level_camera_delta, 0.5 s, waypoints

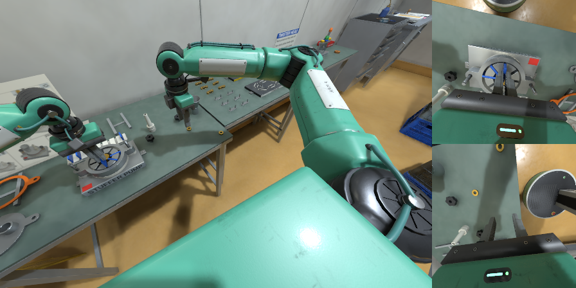R -119 361 418, 0 100 1, 60 0 -80, 38. L -399 411 281, 0 100 0, -80 0 -60, 5. Base. Camera 522, 0 77 64, 100 0 0

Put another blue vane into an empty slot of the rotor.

R500500500 L500513500500500500495 B500500500
